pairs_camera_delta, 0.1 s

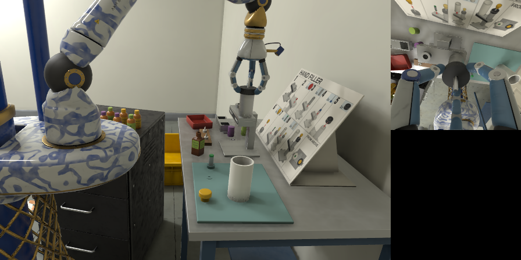R 164 -130 959, -5 93 35, -28 32 -90, 48, tips 0 -32 146, 29 14 146, -27 18 146. Base. Camera 1234, 5 -94 -35

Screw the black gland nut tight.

position x=+0 y=+0 z=+0 rotation rx=+0.1 ry=-2.0 rz=-0.7 grip=-15 thumb thumb_x=+0 thumb_y=+5 thumb_z=-2 index index_x=-11 index_y=-1 index_z=-3 middle middle_x=+6 middle_y=-9 middle_z=-3 | base forward=+0 left=+0 turn_left=+0.0
